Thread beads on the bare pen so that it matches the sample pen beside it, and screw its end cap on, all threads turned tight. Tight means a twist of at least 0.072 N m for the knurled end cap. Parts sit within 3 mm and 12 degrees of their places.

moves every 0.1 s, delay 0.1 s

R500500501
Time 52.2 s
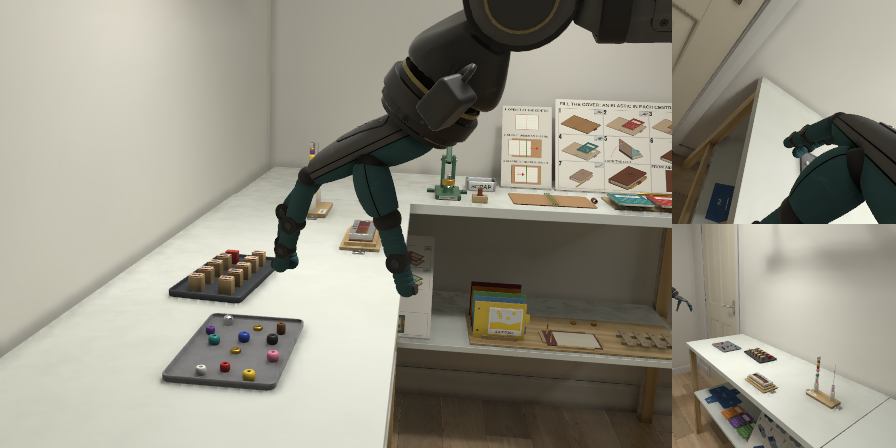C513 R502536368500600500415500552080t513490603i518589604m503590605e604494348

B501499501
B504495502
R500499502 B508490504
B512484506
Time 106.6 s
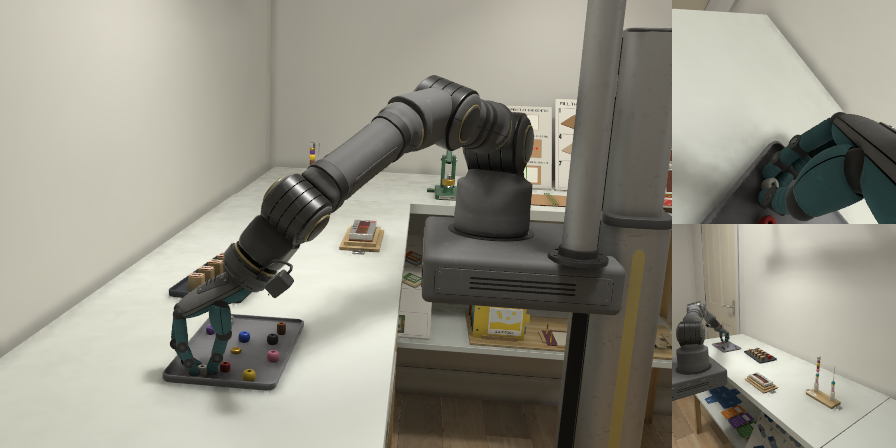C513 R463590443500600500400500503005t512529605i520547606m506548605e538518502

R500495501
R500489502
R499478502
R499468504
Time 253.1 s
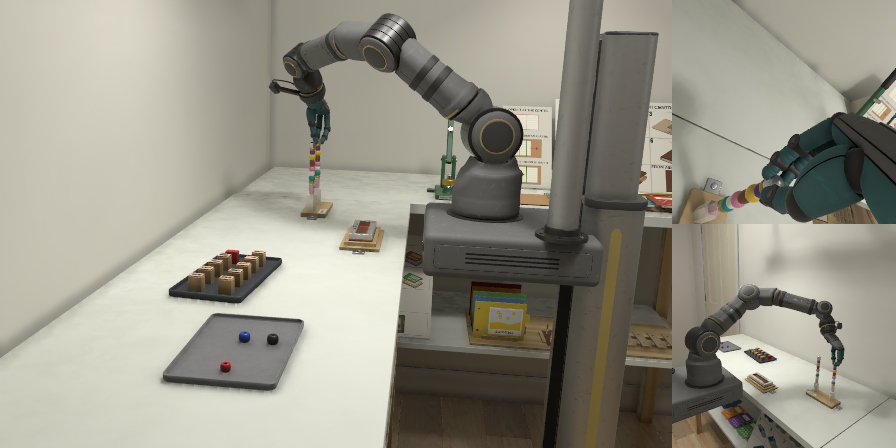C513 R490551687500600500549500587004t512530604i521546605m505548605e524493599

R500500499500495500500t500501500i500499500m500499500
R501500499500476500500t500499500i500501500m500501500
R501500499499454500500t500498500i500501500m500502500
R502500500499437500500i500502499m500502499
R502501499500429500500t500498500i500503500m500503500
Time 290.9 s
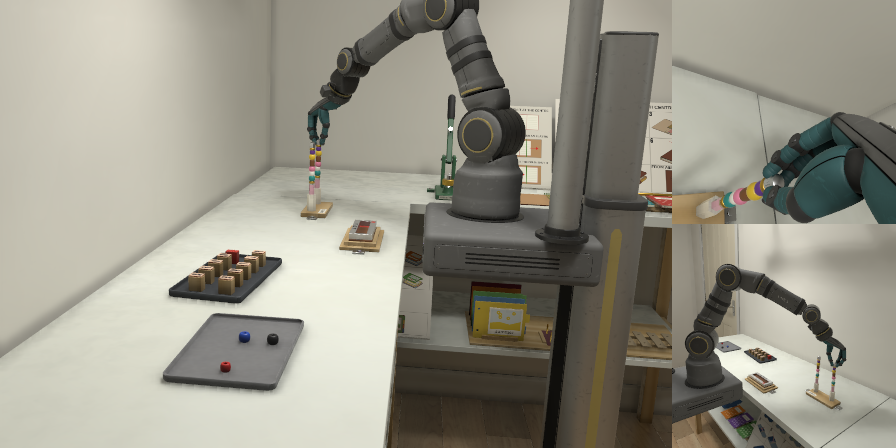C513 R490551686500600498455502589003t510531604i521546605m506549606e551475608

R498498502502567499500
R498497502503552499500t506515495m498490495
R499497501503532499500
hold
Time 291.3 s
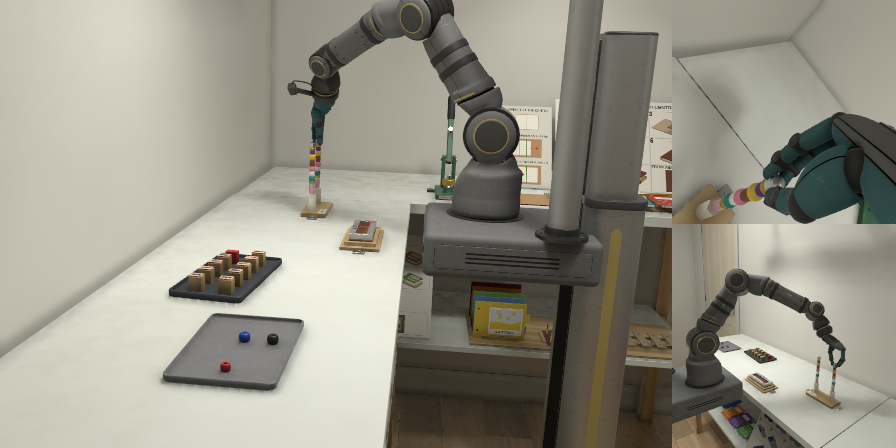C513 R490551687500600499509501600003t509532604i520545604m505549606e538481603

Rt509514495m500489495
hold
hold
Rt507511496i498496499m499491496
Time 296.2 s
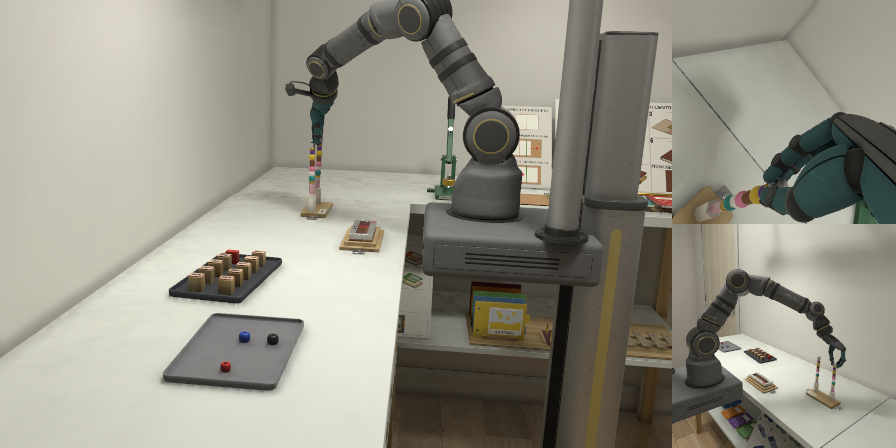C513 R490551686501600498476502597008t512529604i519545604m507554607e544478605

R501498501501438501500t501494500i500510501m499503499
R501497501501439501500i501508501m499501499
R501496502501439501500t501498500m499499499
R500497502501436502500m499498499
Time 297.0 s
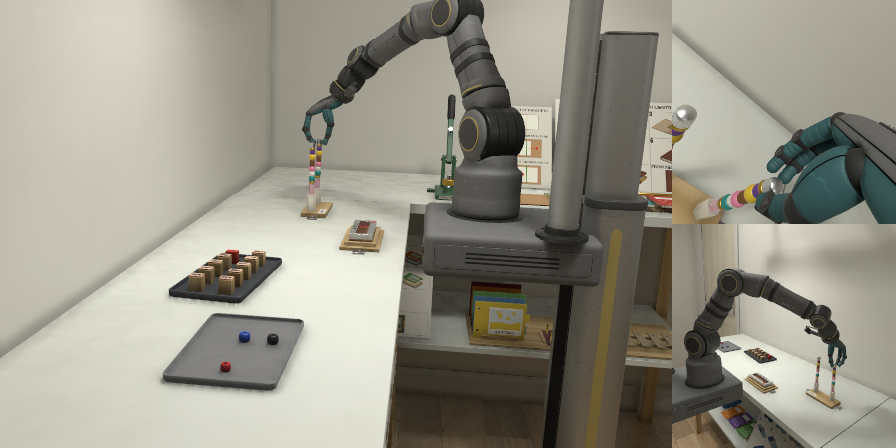C513 R490551687501600500403501523017t513524604i520554605m505555605e560479624

hold
R500500500500499500500
hold
hold
R501500500t500505500i500495500m500495500
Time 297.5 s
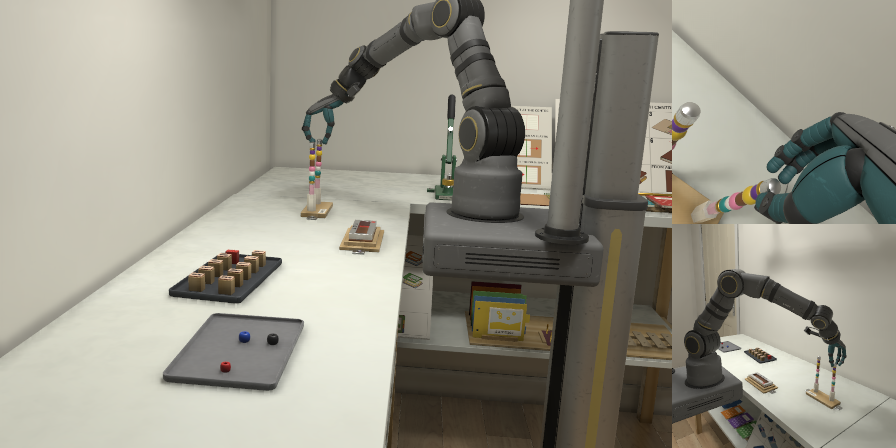C513 R490551687500600500402500522017t513524604i520554605m505555605e560479624

R503500499500501500500
Ri500494500m500495500
Rt500504500i500494500m500494500
R501500500500501500500t500504500i500494500m500494500
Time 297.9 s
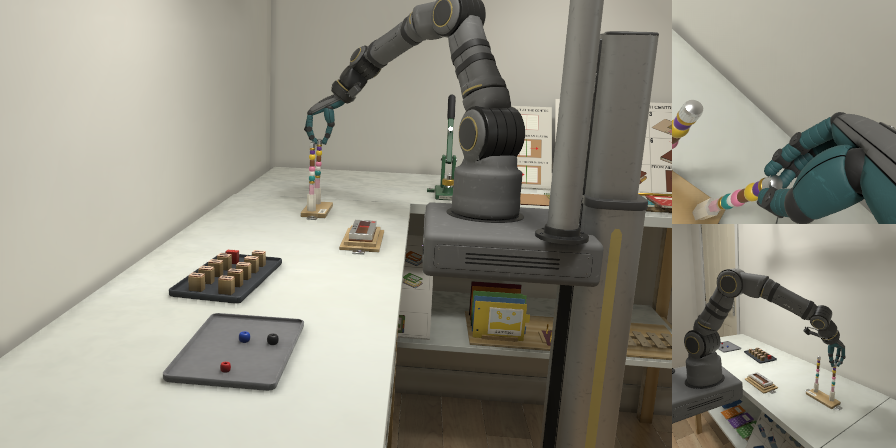C513 R491551687500600500403500523008t513528605i520549606m505549606e561479624

R500500500500503500500t500501500i500498500m500498500
R499500499500509500500t500507498i499496498m500498498
R498500498500518500500t501513495i498494497m500495496
R498500498500532500500t502517493i498492496m500493495
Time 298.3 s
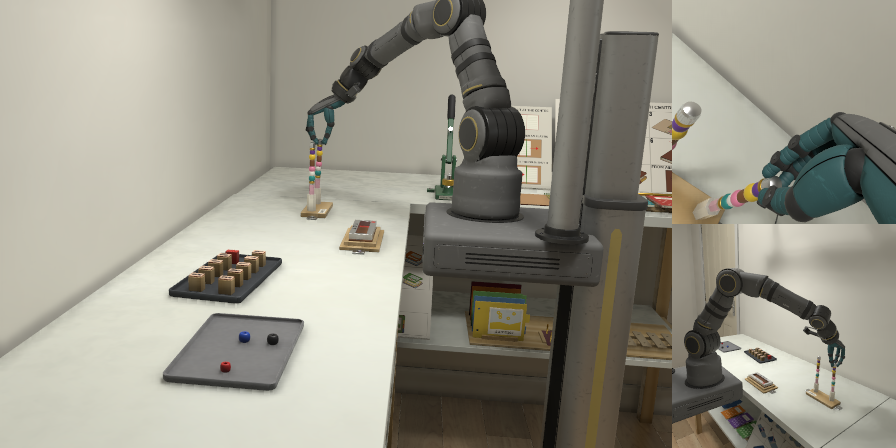C513 R491551687500600500405500531005t513529605i520547606m505548605e560478622

R498500498500546499500
R498500499500554500500t502516494i498491497m499492497
R498499499501557500500t503515495
R498499500501559501500t505515495m499490496
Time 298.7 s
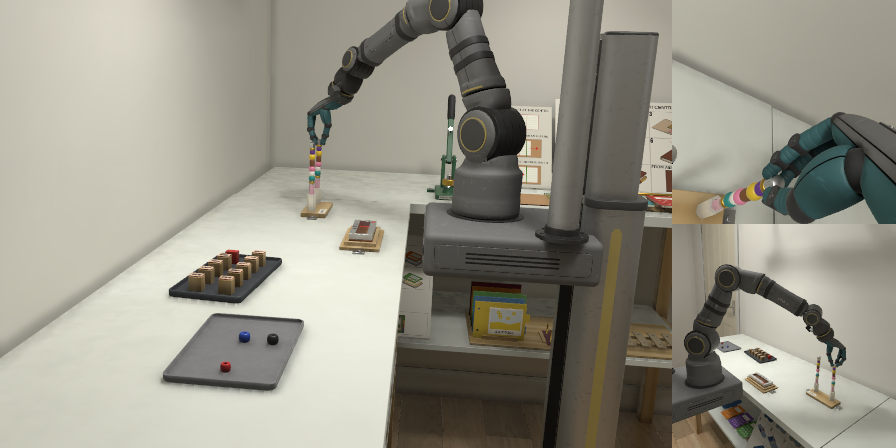C513 R491551686501600498433502574003t509531604i521545605m505549606e555475612

R498499501501561501500
R498498501502552500500t509514495m499488495
R499498502503534500500
Ri498497498m499487494
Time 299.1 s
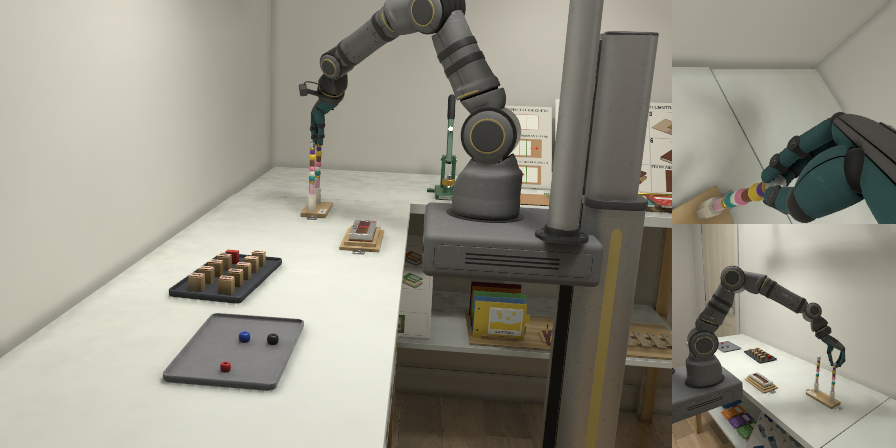C513 R490551686500600499483501599001t511532604i520542604m504550606e545477605

hold
hold
hold
hold
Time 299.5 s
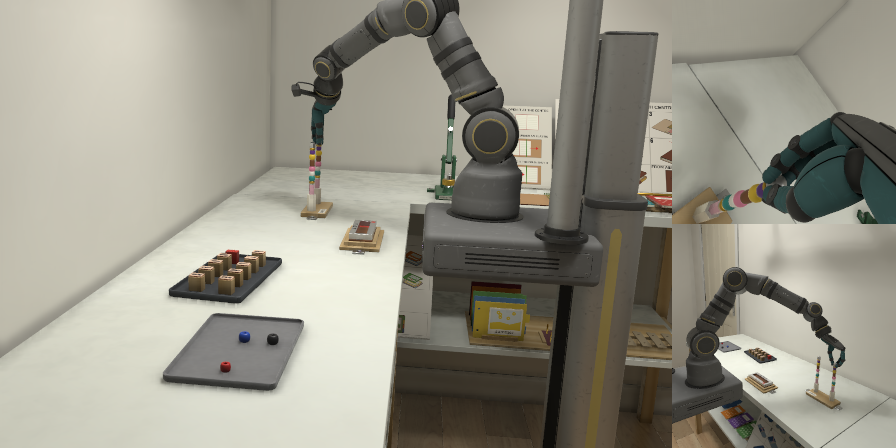C513 R490551686500600500488500599001t511532604i519543604m504550606e544478604

Ri499497499
R502499501t503507498i500499499m501494497
R503499501500496500500t499500500i500501500m500500501
R503500501499480500500t500499500m500501500
R502500501499461499500t500498500i500502500m499501500
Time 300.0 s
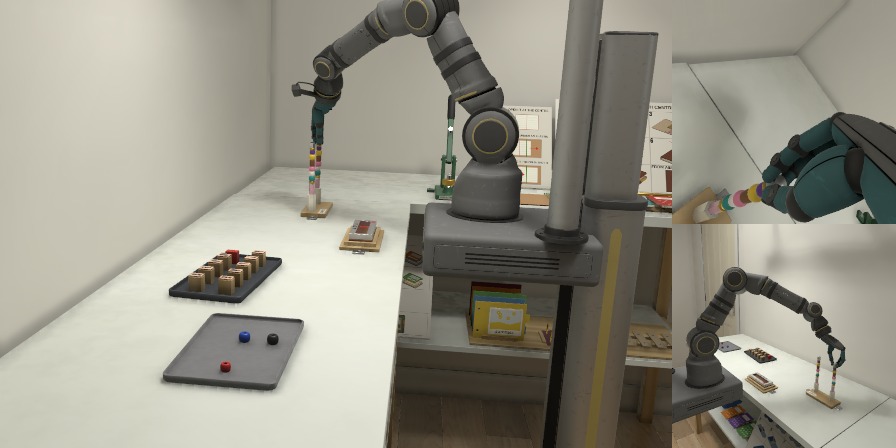C513 R490551686500600500483500599004t510531604i520544604m504552607e545477605

R502500502499447499500t501498500i500502500m499502499
R502499502500441500500t501497500i500504500m500503499
R501498502501439501500t501495500i501509501m501504499
R501497502501436502500i501511501m501502499
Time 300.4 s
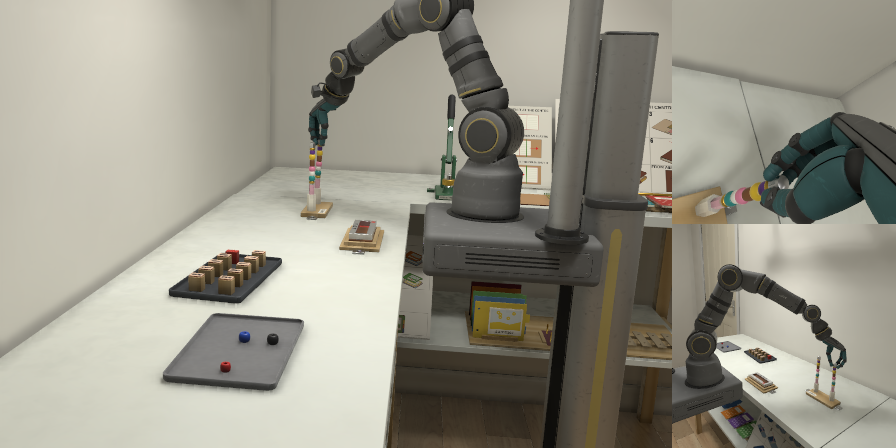C513 R491552686502600498437503578009t511528604i520546604m504554606e556475613

R499496502501437503500t501497500i500511501m501500499
R498496502501453504500i499508501
R498496502501472503500i499501501
Ri500497500
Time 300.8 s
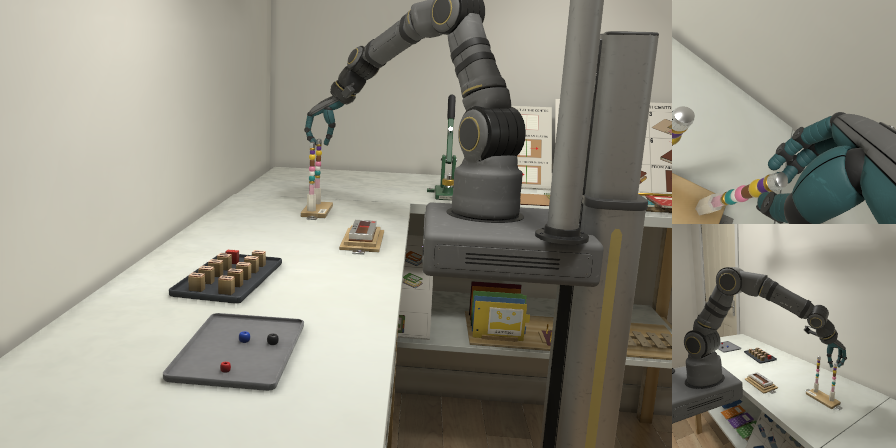C513 R491551687501600500404501528019t512525604i520559605m505555605e561478623

R499499500500496501500
hold
hold
Rt500502500i500497500m501497500
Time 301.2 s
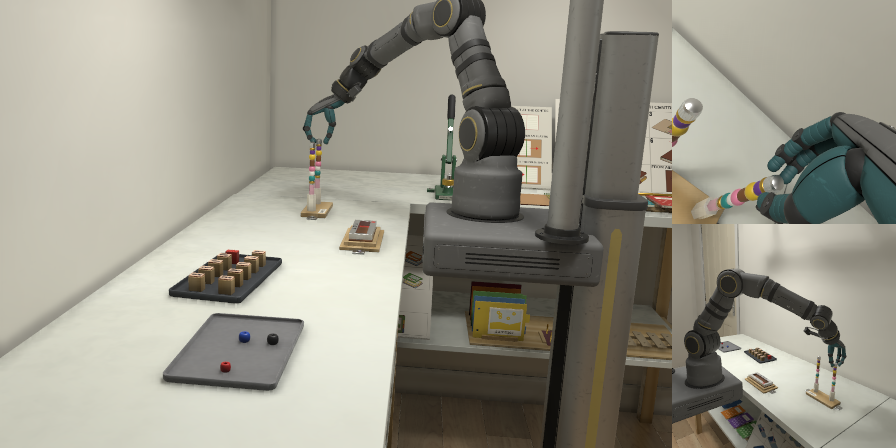C513 R491551687500600500402500522017t512525604i520555605m505555605e561479624

R500500501499501500500t500503500i500496500m501496500
Ri500496500m500496500
Rt500503500i500495500m500495500
R499500501500501500500t500503500i500495500m500495500
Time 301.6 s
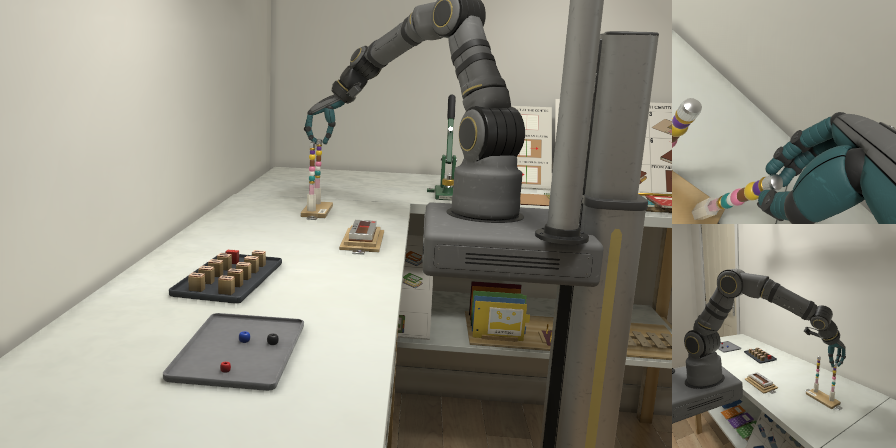C513 R491551687500600499403500523010t512527604i520551605m505550605e561479624

R499500500500502500500i500495500m500495500
R499500498500509500500t500499500i500499500m500499500
R499500496500518500500t501505499i499498499m500498499
R499500495500533500500t502512496i498495498m499496497
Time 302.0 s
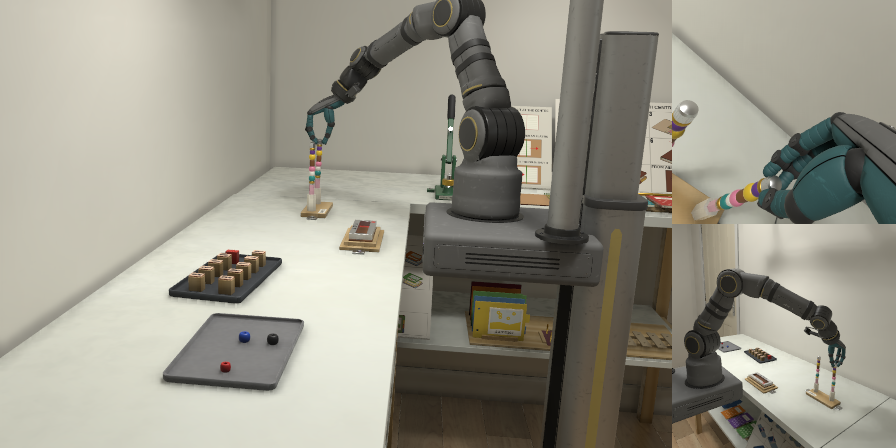C513 R491551687500600499405500530007t512527604i520548605m506548605e560478622

R499500496500546499500t502516494i498493497m499494496
R499500498500554500500
R498499499500557500500t503514495i499492497m500492497
R497499500501559501500i499493498
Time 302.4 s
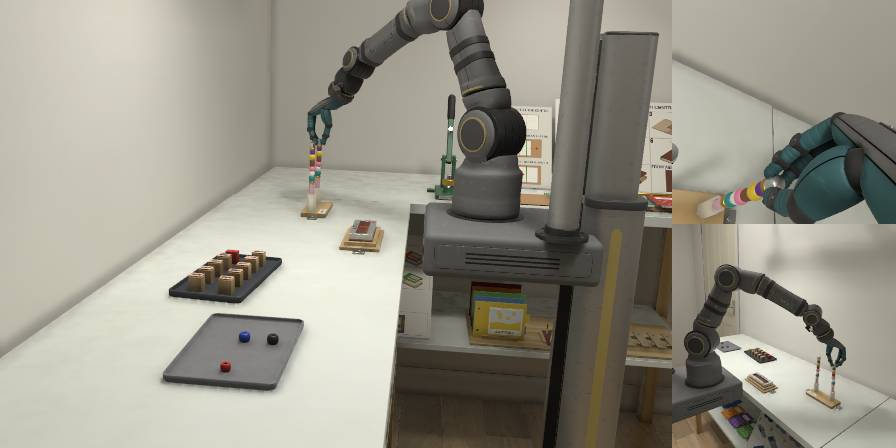C513 R491551686501600498439502579004t509531603i520546605m505549605e556475612

R497499501501562500500t506513496m500490496
R498498501502552500500t508513496
R499497501503534500500
hold
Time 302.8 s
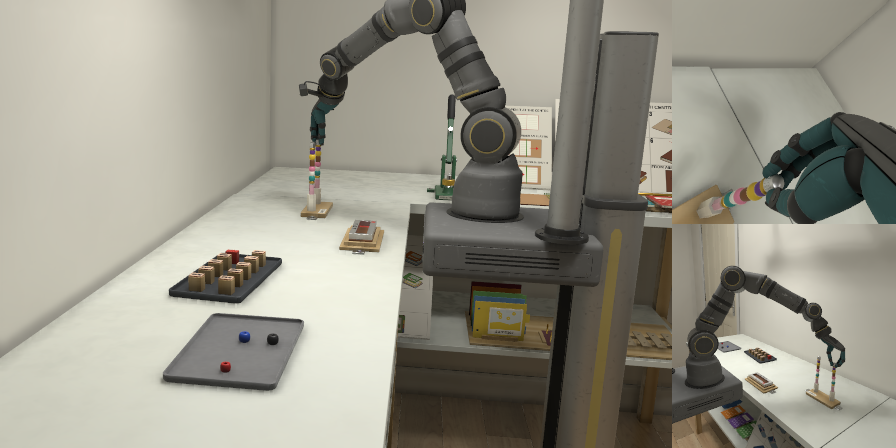C513 R490551686499600499486501599003t509531603i521546605m506548605e546477605

hold
Rt509513495i498494497
R500499500500501499500
R500499500
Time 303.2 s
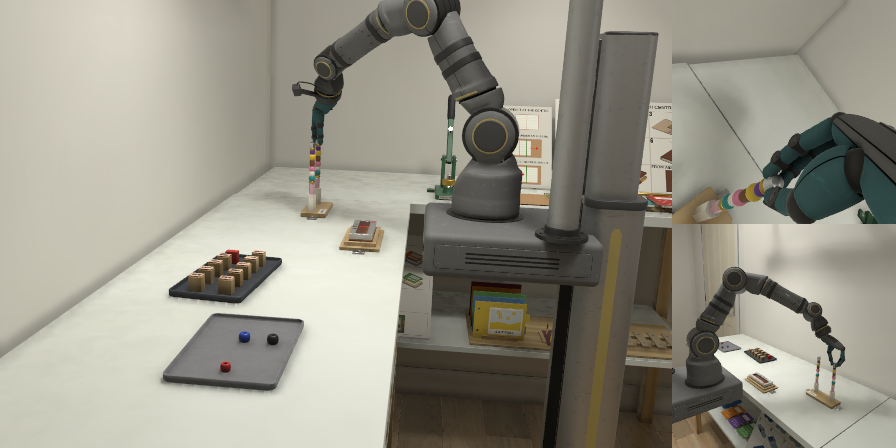C513 R490551686499600500489500599003t510531603i521547605m506548605e545477605

hold
hold
Rt507512496
Rt503506498i499497499m499495498
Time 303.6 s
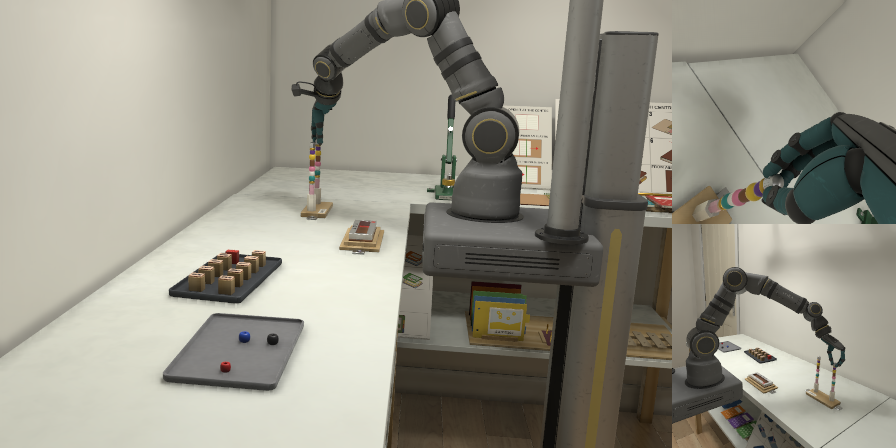C513 R490551686500600500489500599004t511531603i521547605m506548605e544478605

R500499500500496500500t499500500i500501500m500501500
R501500500499479500500t500499500
R501500500499461500500t500498500i500502500m500501500
R502500500500448500500t501498500i500502500m500502500
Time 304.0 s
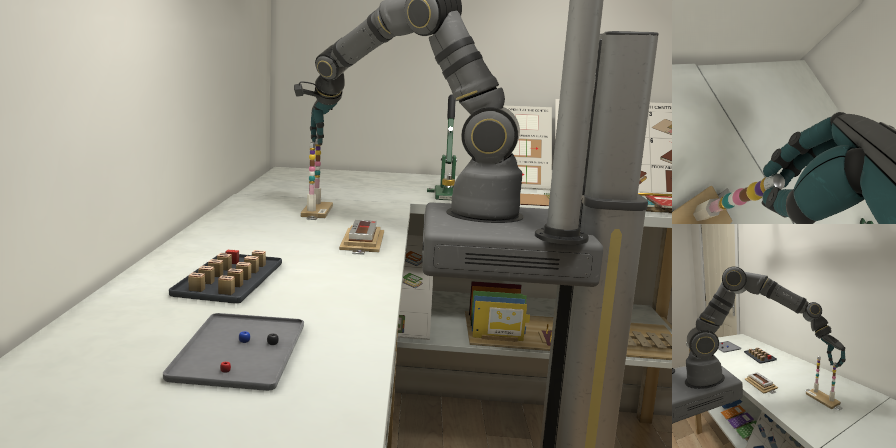C513 R490551686500600498472502596007t510529604i521549605m506550606e548476606

R501499501501443501500t501497500i500503500m500503500
R501498502501441501500t500497500i500504500m500504500
R500497502501437502500t500498500
R499496502501437502500i500501500
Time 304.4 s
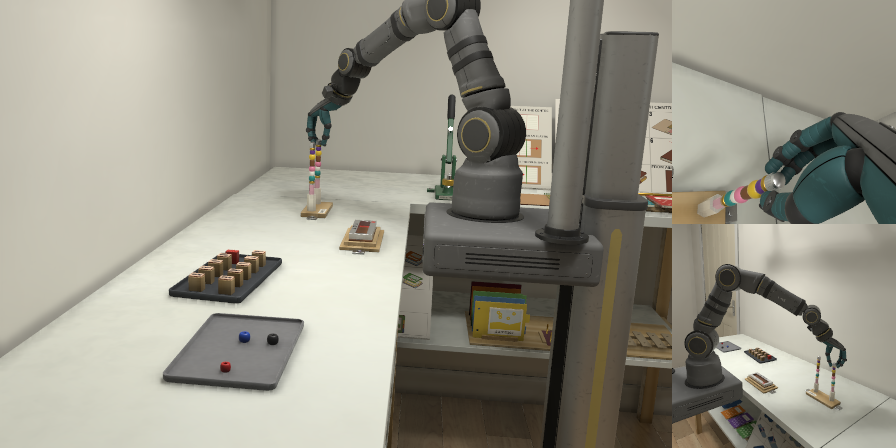C513 R491552686503600498421503561014t511526604i521553605m506554606e558476616

R499496502501451503500i500501500m500501500
hold
R499498500500487503500t501499500
Rt501499501i499501500
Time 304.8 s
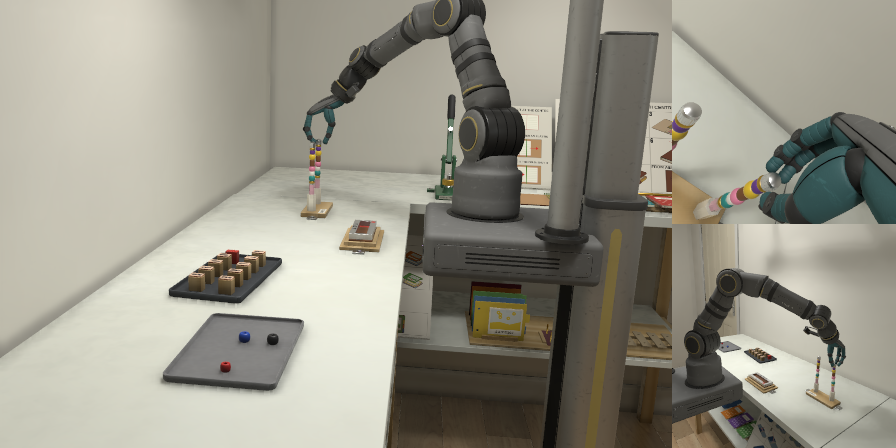C513 R491551687500600500403500523015t511526604i521553605m506555606e561478624

Rt502498501
hold
hold
R499500499500501499500t500503500i500498500m499496499
Rt500505500i500496500m499494499
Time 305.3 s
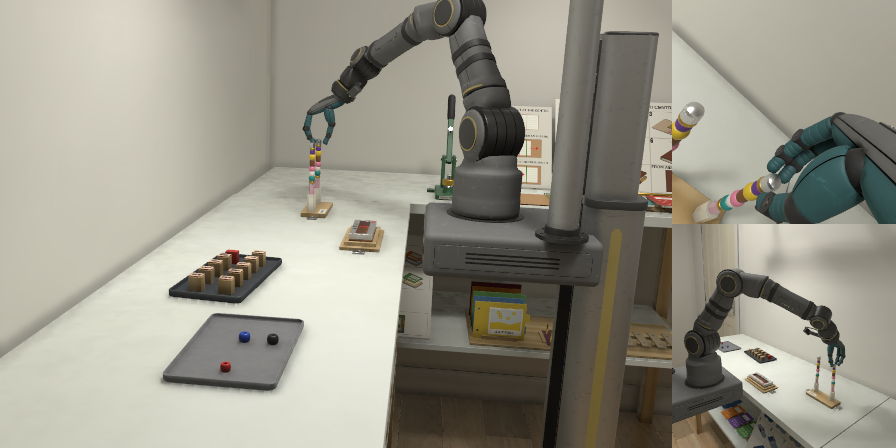C513 R491551686499600500402499522017t513524604i520554605m506555606e561479624

R499500499500501499500i500496500
R500500499500501499500t500505500i500495500m500495500
Rt500504500i500495500m500496500
R500500500500502500500t500499500i500498500m500496500
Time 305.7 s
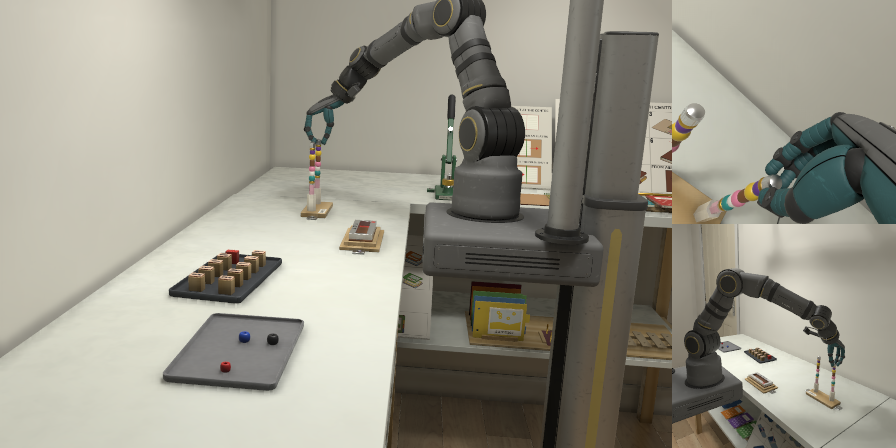C513 R491551686501600500403501523007t513529605i520549606m505548605e561478623

R500500500500509500500t500504498m500499499
R500500501500518500500t501511496i499496498m500497498
R499500500500533500500t502517494i498493497m500495497
R499500500500546499500t502516494m500494497
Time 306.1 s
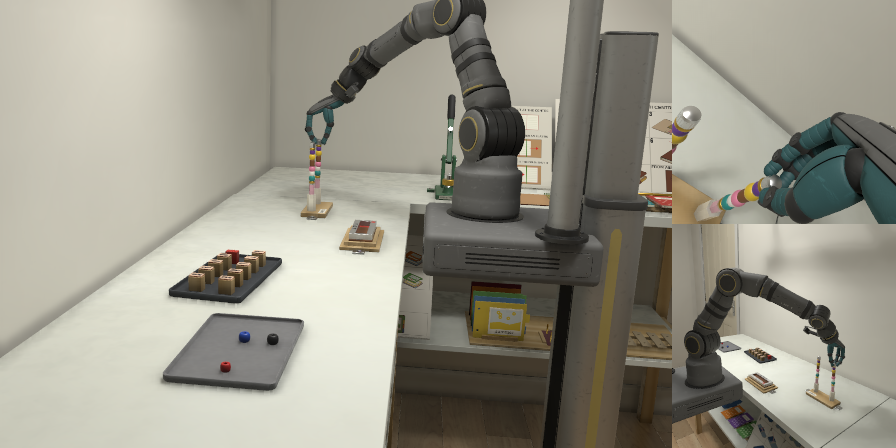C513 R491551686501600500406501534005t512530604i520549605m505548605e560477620

R499500499500555500500m499493497
R498500499500558500500
R498499500501561501500t505514495m499491496
R498499501502562500500
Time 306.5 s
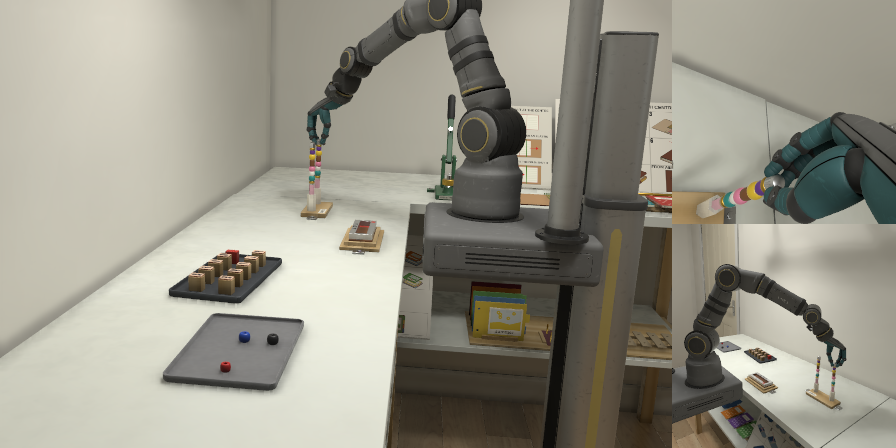C513 R491551686501600498440503580003t509532603i520548605m504548605e553475610

R498498502503551500500t508513496i498492497m500493496
R498497502503533500500
Rm500496498
hold
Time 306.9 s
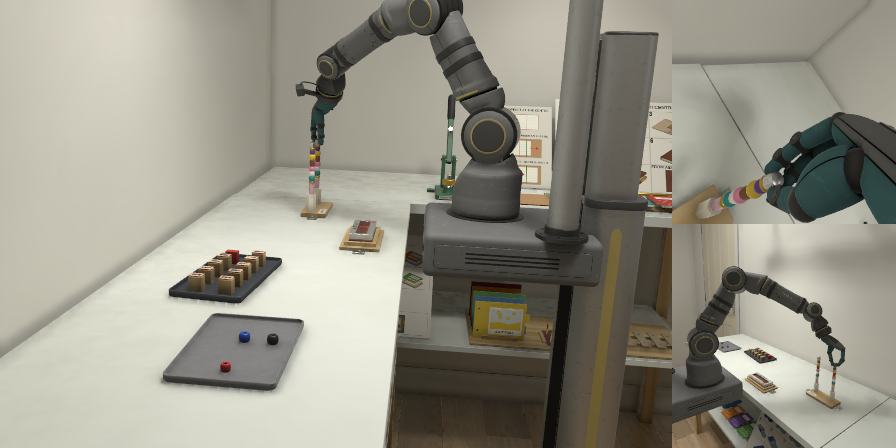C513 R490551686500600499486501599001t508534603i520550605m504544603e545477605

hold
Rt510512496m501497499
hold
Rt510511496i498491497
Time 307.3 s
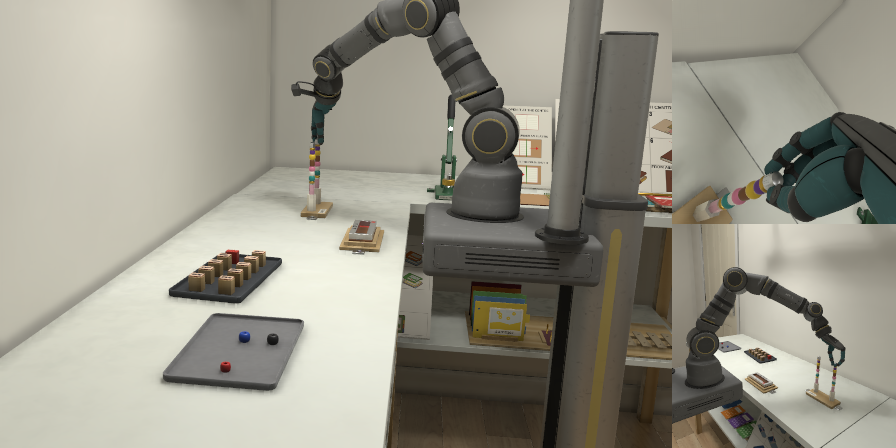C513 R490551686500600500489500599001t509534603i520550605m505545604e544478605

Rt504505498i499495498m500499499
R498499501500499499500t499500500i500499500m499500500
R498500501500485499500t499499500i500501500m499502500
R499501500499465500500t500499500m500503500
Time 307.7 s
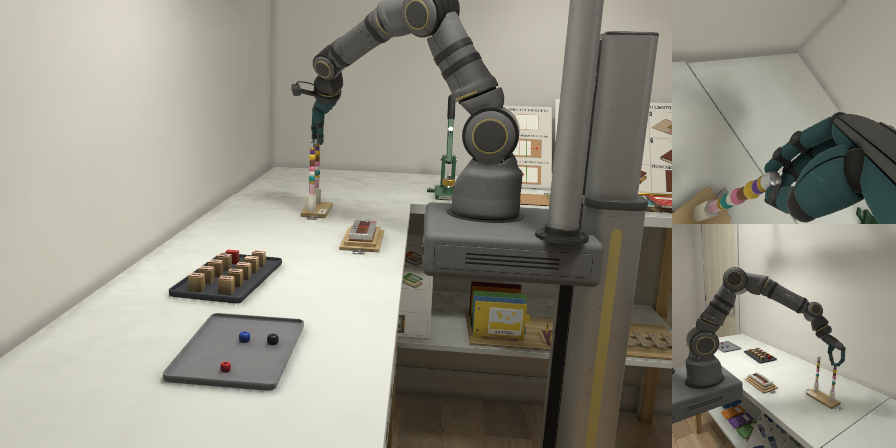C513 R490551687500600500488500599003t508532603i521551606m505545604e545478605

R500501500499450500500t501498500i499502500m500503500
R502499501500443501500t501496500i499504499m500504500
R501498502501440501500t502494500i499504499m500507501
R500497502501437501500t503494501i500503500m500507502
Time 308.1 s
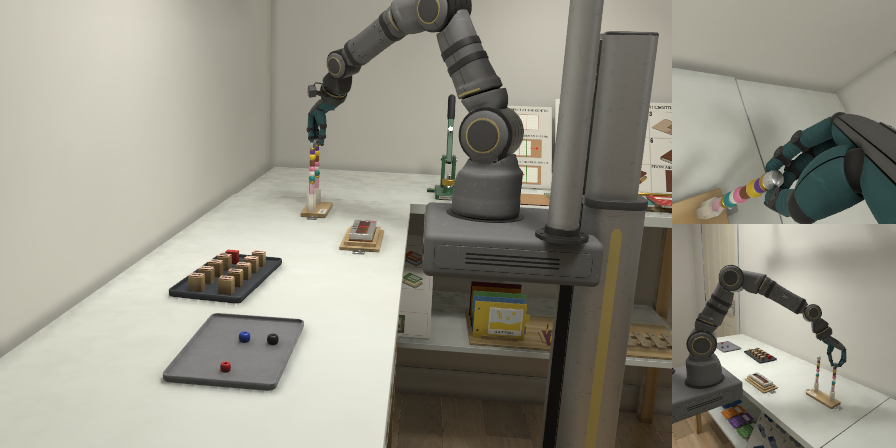C513 R490552686502600498441503581009t509530603i520554605m505548604e555475613

R500497502501434502500t503496501i500499500m501505501
R499496502501448503500i500499500
R499496502500467504500
Rt501499500
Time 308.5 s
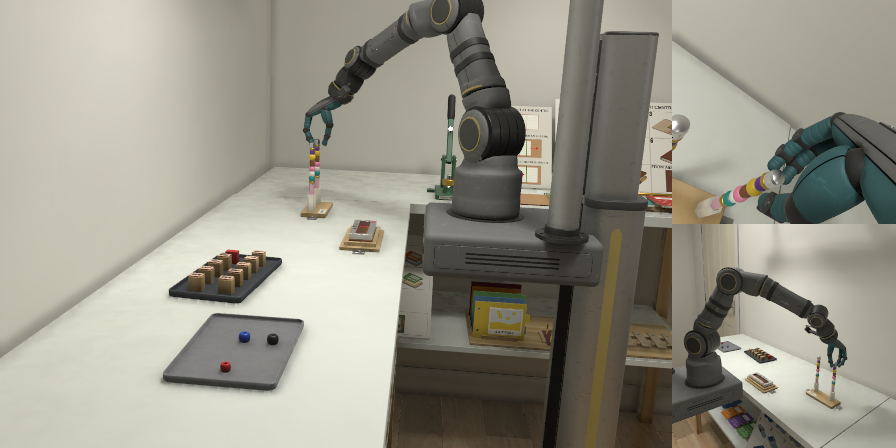C513 R490551687502600500405502530017t512525604i520555605m505554605e560478623

hold
hold
hold
R499501499t500501500i500499500m500499500
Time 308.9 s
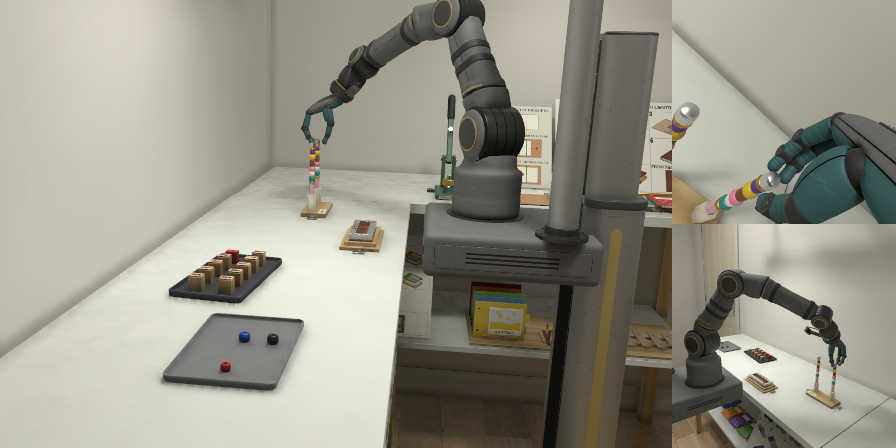C513 R490551687500600500402500522018t512524604i520555605m506555605e561479625

R499501497500501500500t500505500i500496500m500496500
hold
Rt500504500i500496500m500496500
R499500499500501500500t500504500i500495500m500496500
